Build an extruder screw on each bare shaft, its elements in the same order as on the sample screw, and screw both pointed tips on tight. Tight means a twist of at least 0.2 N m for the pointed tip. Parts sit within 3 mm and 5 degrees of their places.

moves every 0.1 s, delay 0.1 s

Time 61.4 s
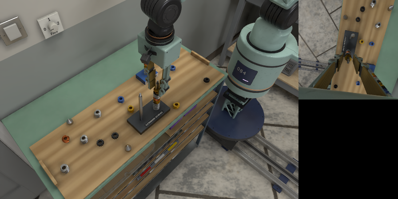C554 R510673389500600500428500569042e584513440

hold
R509497509
R518495518
R531496528500502500500
R538502532501504499500
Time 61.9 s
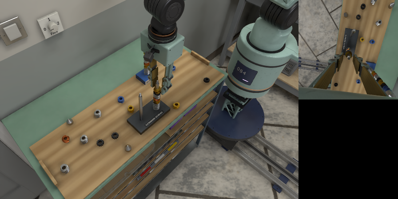C554 R513673393500600500428500569042e587511442

R544511533503507497500
R546518531504509496500
R545523529504509495500
R546523529504509495500
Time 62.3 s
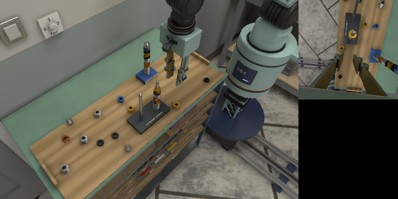C554 R531677406502600502435500576042e596505449

R546522529503509495500
R545522529503509495500
R545522530503510495500
R544523528503510495500
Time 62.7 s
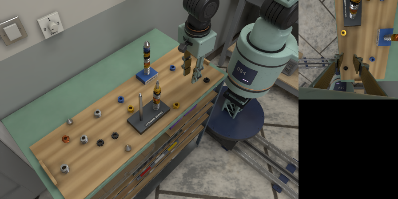C554 R550686419507600505445500584042e598503450

R542520527503508495500
R537518524503507495500
R526513517502505496500
R517508511501504497500
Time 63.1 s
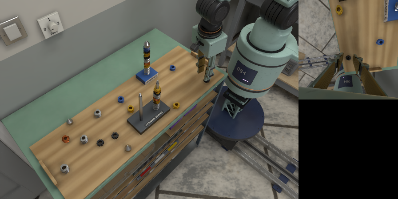C554 R567695430513599506456500590042e597504451

R508503505501502498500
hold
hold
hold
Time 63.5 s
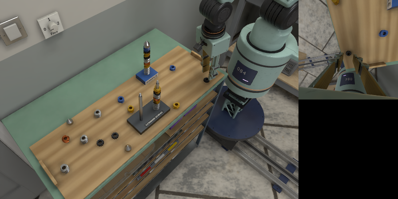C554 R572697433515599507460500591042e596504451

R500508500
R500516501
R499522500
R500521500
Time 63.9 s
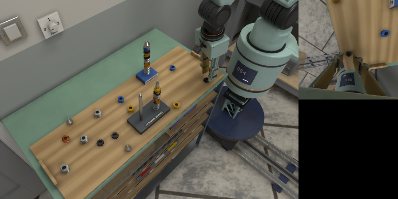C554 R572701433516598507459500591042e592506448

R500516500500499500500
R500511500
hold
hold
